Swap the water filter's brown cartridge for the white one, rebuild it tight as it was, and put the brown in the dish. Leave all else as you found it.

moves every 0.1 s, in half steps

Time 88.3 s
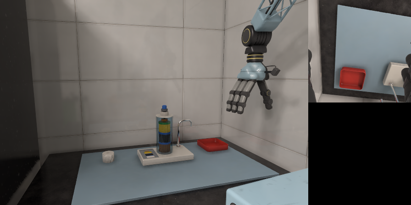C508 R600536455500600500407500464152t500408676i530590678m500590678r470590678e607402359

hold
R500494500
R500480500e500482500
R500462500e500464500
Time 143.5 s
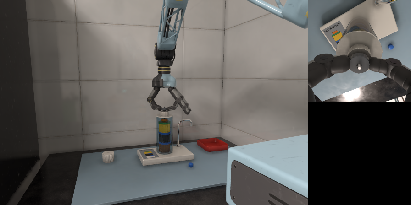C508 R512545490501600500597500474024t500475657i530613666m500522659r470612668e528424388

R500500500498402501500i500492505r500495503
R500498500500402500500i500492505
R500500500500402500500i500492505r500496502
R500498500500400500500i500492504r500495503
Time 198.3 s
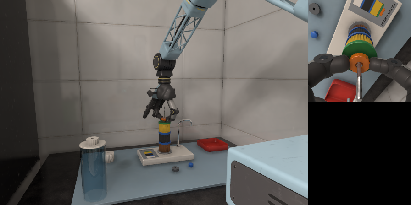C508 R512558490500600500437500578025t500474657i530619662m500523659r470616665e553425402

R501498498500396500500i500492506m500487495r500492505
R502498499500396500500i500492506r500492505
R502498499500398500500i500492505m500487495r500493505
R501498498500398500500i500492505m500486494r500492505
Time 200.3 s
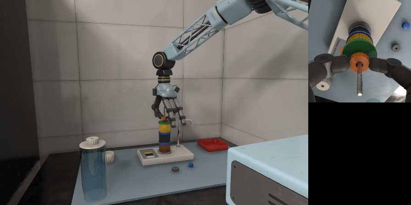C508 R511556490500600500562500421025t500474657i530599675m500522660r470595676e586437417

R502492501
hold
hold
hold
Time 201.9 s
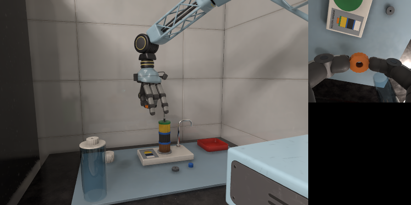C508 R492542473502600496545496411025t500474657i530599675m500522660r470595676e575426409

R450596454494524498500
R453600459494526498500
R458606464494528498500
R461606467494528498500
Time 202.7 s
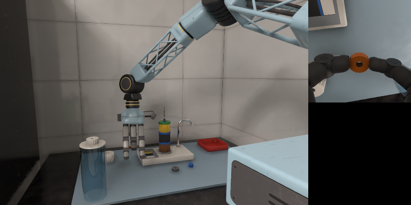C508 R476584459501599487511487401025t500474657i530599675m500522660r470595676e556446418

R482608483498514499500e473570524
R490598491e480566522
R497572497e484546512
R499542498e490524506
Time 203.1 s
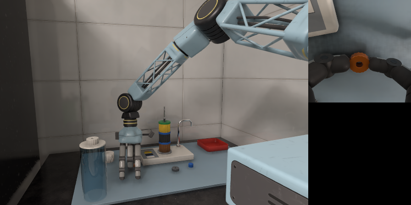C508 R474602457501599486506486401025t500474657i530599675m500522660r470595676e551459422

R500516500e496508501
R500504500499502502500e500500500
Re502500501
R500500500500500500500
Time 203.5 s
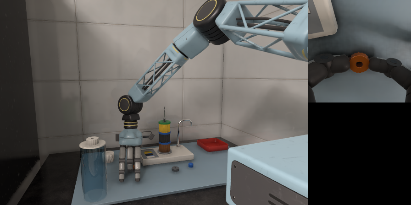C508 R474603457500599486505486401025t500474657i530599675m500522660r470595676e550461422

hold
hold
R500500500500502500500t500504499m500493497
Rt500500501m500499500
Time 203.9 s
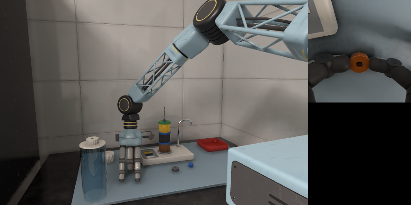C508 R474603457501599486505486401025t500474657i530599675m500523660r470595676e550461422

R500500500500502500500t500499500m500501500
hold
R502500501t500498499m500500499
Rt500498500m500500499
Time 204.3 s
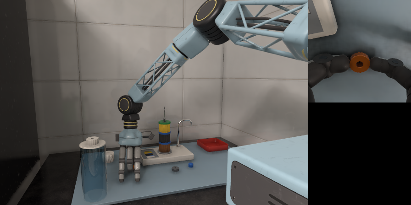C508 R474603457501599486505486401029t500473657i530599675m500525660r470595676e550460422

Rt500494500i500502499m500504499r500502499
Rt500490501i500513492m500509500r500515492
Rt500489501i500519488r500517491
R500496500t500490502i500520486r500517490
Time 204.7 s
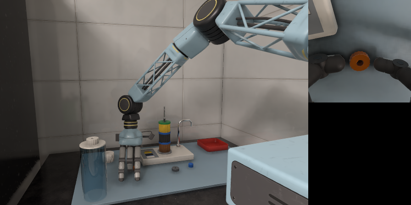C508 R474603457500599486505486401044t500465657i530613667m500532660r470608669e550460422

R500482500t500492501i500514490m500502500r500515489
R500466500i500508493r500513490
R500454500t500501500i500505496r500510492
R501456498t500504500
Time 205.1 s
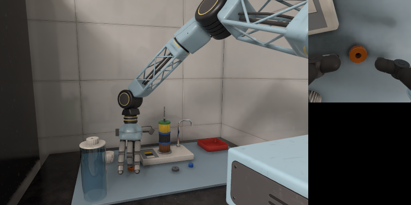C508 R474596457500599486505486401050t500460658i530624658m500533660r470623658e552457421

R500472500t500505500r500503498
R500488500
hold
hold
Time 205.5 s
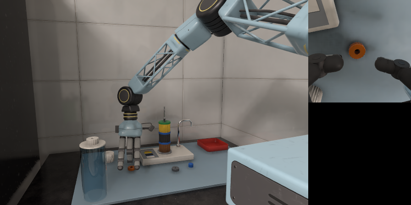C508 R474594457501599486505486401046t500464658i530624657m500533660r470625657e552454420

Rt500499503m500502503
Rt500487512m500514512
Rt500466520m500535519
Rt500451516m500543516
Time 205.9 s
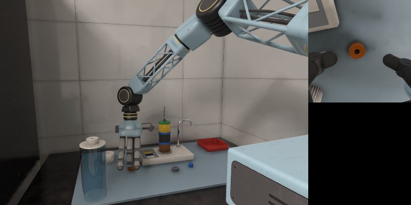C508 R474594457501599486505486401089t500444674i530624657m500557676r470625657e552454420

Rt500461508m500537507
Rt500475500m500525500
Rt500487497m500513498
hold
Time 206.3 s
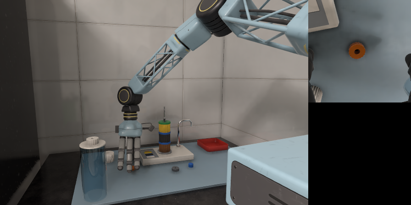C508 R474594457501599486505486401152t500410677i530624657m500590678r470625657e552454420

hold
R502482499t500501499m500497500
R509464496501502502500t500506500m500493500
R519446497500508506500t500509500m500490500
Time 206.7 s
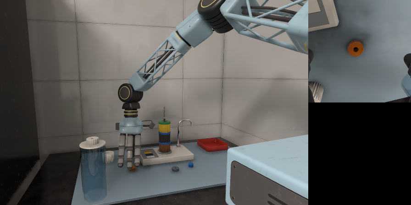C508 R475590456499599487504487401149t500412676i530624657m500585678r470625657e554452419

R532442498501516511500t500510500m500490500
R539450502502526515500t500510500m500490500
R543460501505532520500t500508500m500490500
R545470504506536524500t500507499m500489499
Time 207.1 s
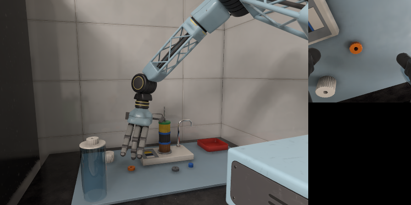C508 R482580457486599491487489401125t500423677i530624657m500572678r470625657e566440416

R544476506508538525500t500506499m500489499
R544480506510540525500t500506500m500489500
R542484505512540524500t500507500m500489500
R544486506515542523500t500508500m500489501
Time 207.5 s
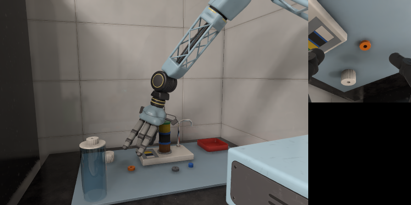C508 R490576458469595505461492408105t500430676i530624657m500559678r470625657e578429411

R544490507515542523500t500509500m500495500
R541492509517540521500t500509500m500495500
R543496511518540519500t500509500m500496500
R540496513520540518500t500509500m500497500
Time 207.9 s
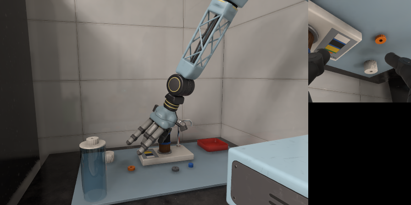C508 R499575461460588526437495422090t500440676i530624657m500553678r470625657e577418403

R540496515521542516500t500499500m500497500
R539496519523540514500t500503500i500498502m500489499r500498502
R537496522524540512500t500499500i500500499m500499500r500500499
R538498529524540511500t500504499m500502500e416500473
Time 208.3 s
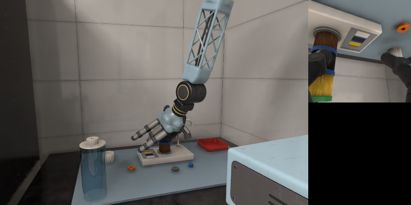C508 R506574464461579547421497439081t500442676i530623658m500546678r470623658e562413395

R536500535523538508500t500504499r500501499e426508482
R536502545517532505500t500504500r500503497e445516496
R533502554514524502500i500503497r500503497e465520505
R527500555510514501500i500503497r500505496
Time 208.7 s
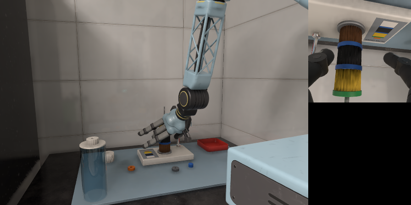C508 R514573473470571564409499458082t500445676i530619662m500551678r470621661e552415394

R517502544t500501500i500503497
R508502525i500506495
Ri500507494
hold
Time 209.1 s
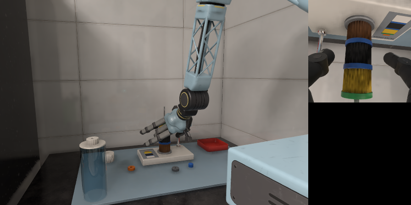C508 R516574479471569566408500460082t500446676i530623659m500551678r470623658e553417396

Rr500502498
hold
R499504504t500503500m500496500r500501499
R495512511t500507500m500493500
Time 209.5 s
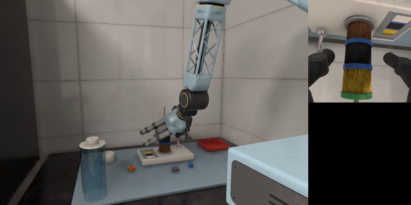C508 R516574480471569566408500460079t500447676i530625657m500550678r470623659e552418396

R491524525500502500500t500510500m500490500
R483540539t500512500m500489500
R483542541t500512500m500489500
R485536531t500503500i500499500m500495500
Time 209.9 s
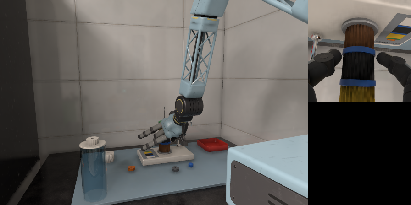C508 R513581487472570566408500461055t500459676i530625657m500537678r470623659e549425401

R493518519t500509498i500497503m500486497r500499501
Rt500504499i500500499m500494499r500502498
Rt500512498i500499500m500484497r500499501
R499500502t500519496i500496503m500474493r500495504
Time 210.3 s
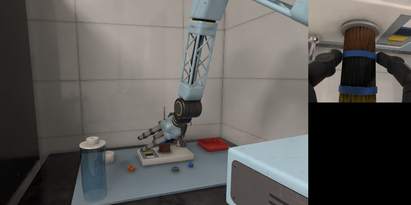C508 R512583488472570566408500461053t500460676i530621659m500536678r470621660e549427403

Rt500521495i500492506m500470491r500492507
Rt500521495i500492506r500491507
Ri500492506r500492506
Ri500492505r500494504
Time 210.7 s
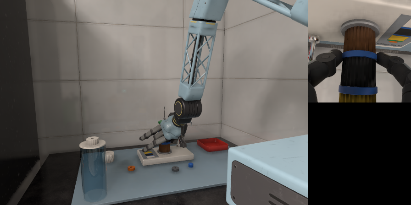C508 R512583488472569566408500461051t500461676i530612666m500536678r470610669e549427403

Ri500492505
R499496502i500492505
R499490502i500492505r500502499
R498484501i500492505
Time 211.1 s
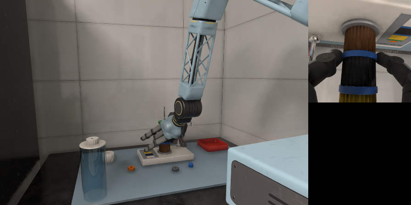C508 R512582488472570566408500461051t500461676i530603672m500536678r470605672e549427402

R498482501i500491504m500470491
hold
hold
hold
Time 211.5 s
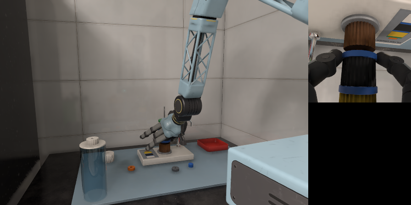C508 R512581488472570566408500461051t500461676i530595676m500536678r470608670e549426401

R499488502
R499474502
R499452502
R499432502
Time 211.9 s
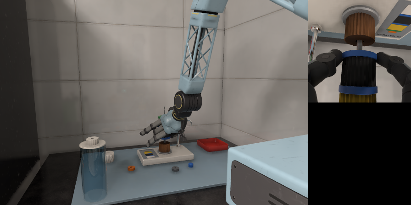C508 R512575488472570566408500461051t500461676i530595676m500536678r470608670e550422399

R499408502e527436451
R499388502e533426438
R499376502e534422428
R498374501e530426425
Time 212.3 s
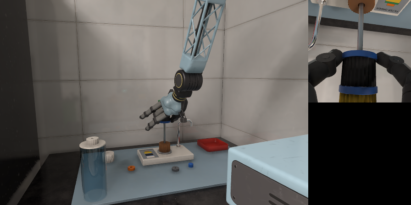C508 R512557488472569566408500461051t500461676i530595676m500536678r470608670e555409388

R498382501e529436429
R498392501
R494412498
R484430498500498500500
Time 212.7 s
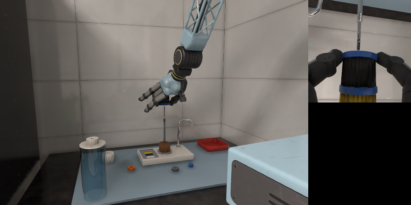C508 R512536488472569566408500461051t500461676i530595676m500536678r470608670e560398375

R464446495
R446456494500496500500
R425474488500494500500
R414494489501492498500
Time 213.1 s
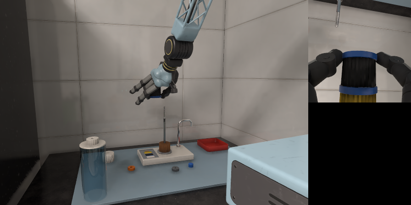C508 R499527487470570565409500458051t500461676i530595676m500536678r470608670e557395369

R406520489501490498500
R400540488502488501500
R402560486501488502500
R406570487499488502500
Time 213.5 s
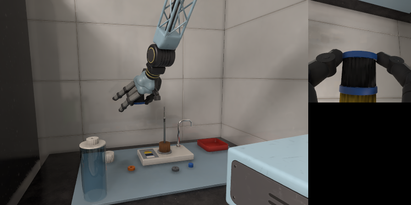C508 R480536484465570563413500451051t500461676i530595676m500536678r470608670e545401372

R409578486500488500500
R412578489502486501500
R416584488502486501500e458562549
R420586489500486500500e463566552
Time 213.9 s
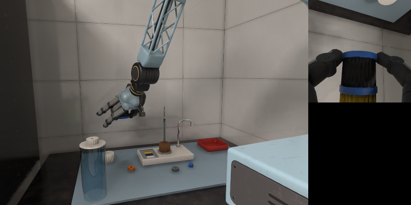C508 R462552482460570559418501443051t500461676i530595676m500536678r470608670e533413379

R424590490500486500500e460570549
R428592489499486502500e459574547
R438598492499490502500e458578543
R450598493499492502500
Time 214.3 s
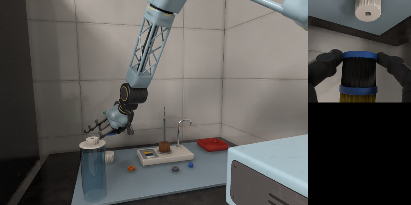C508 R448571481455570556422500437051t500461676i530595676m500536678r470608670e524428388

R466590495
R485574496
R498552499502498501500
R502532501
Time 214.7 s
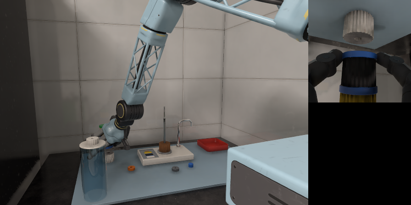C508 R444585480454570555424501436051t500461676i530595676m500536678r470608670e518440393

R502514501
hold
hold
hold
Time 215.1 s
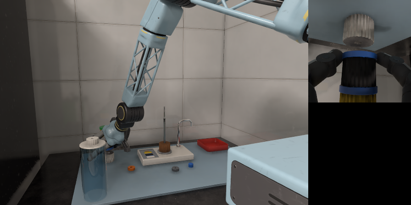C508 R444586480454569555424500435051t500461676i530595676m500536678r470608670e518441394

hold
hold
R504504501
R506510502
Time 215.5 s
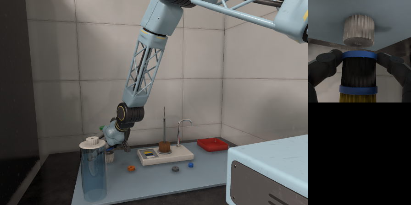C508 R445587480454569555424501435051t500461676i530595676m500536678r470608670e518441394

R506520502
R504524499
R502522499
R500512500
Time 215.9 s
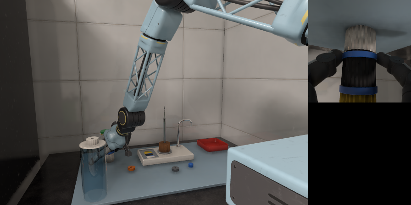C508 R446592480454569555424500435051t500461676i530595676m500536678r470608670e518445396

R500506500
hold
hold
R500500500498502499500t500515497m500477494
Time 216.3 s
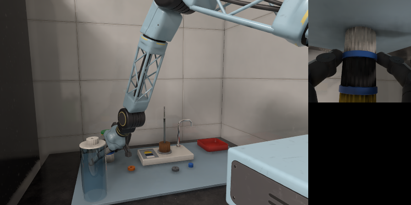C508 R445592480454569555424500435051t500461676i530595676m500536678r470608670e517445396

R500500500498502501500t500505499m500492499
Rt500499500m500500501
Rm500501500
Rt500499500
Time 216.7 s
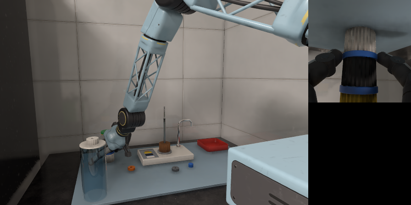C508 R445592480454570555423499436055t500460676i530595676m500538679r470608670e518445397

R500502500t500499500m500500499
Rt500497500i500502499m500502500r500501499
Rt500493500i500511495m500507500r500506496
Rt500489500i500516491m500511500r500509494
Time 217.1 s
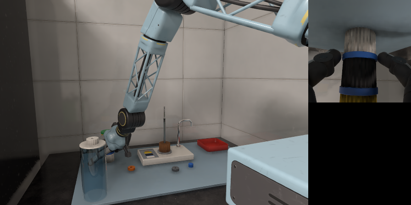C508 R445592480454570555423499436063t500456676i530601673m500542678r470611668e518445397

R502496499t500488500i500521488m500512500r500510492
R509486490t500492500i500518488m500508500r500511491
R520472478i500513491r500509492
R537452462i500506494m500501500r500509492
